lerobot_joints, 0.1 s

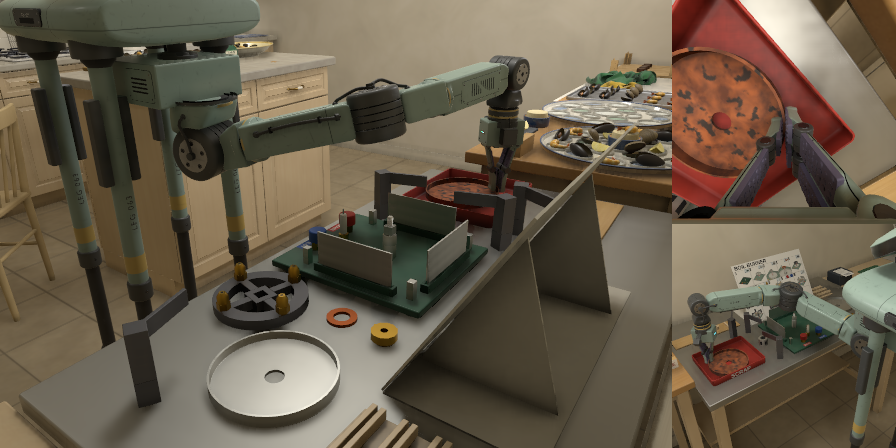R joints -15 104 -91 66 -76 95 -57, 639 476 32, 0 0 -100, 66 75 0, 3. Torso joints 555. Base. Camera 1114 -643 445, -60 70 -40, 76 64 -2
{"j1.pos": -15.5, "j2.pos": 104.3, "j3.pos": -91.3, "j4.pos": 65.9, "j5.pos": -76.5, "j6.pos": 94.8, "j7.pos": -56.9, "grip.pos": 2, "t1.pos": 554.5, "forward.pos": 0.0, "left.pos": 0.0, "turn_left.pos": 0.0}

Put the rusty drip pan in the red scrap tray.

{"j1.pos": -15.4, "j2.pos": 103.8, "j3.pos": -91.6, "j4.pos": 66.1, "j5.pos": -76.7, "j6.pos": 94.5, "j7.pos": -56.8, "grip.pos": 0, "t1.pos": 554.7, "forward.pos": -0.1, "left.pos": -0.2, "turn_left.pos": 0.0}
